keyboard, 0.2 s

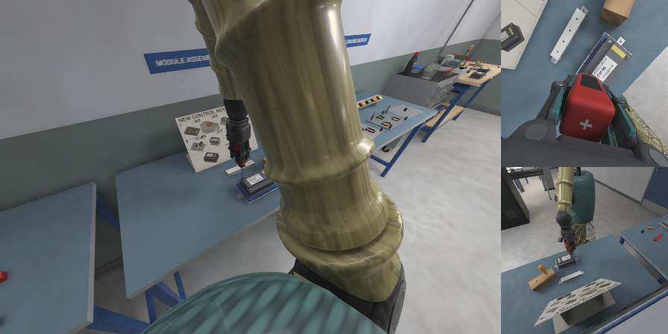R -45 443 569, 0 100 4, 79 2 -61, 42. Base. Head -43 42. Camera 1513, 0 67 74, 100 0 0

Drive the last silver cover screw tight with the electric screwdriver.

> x9
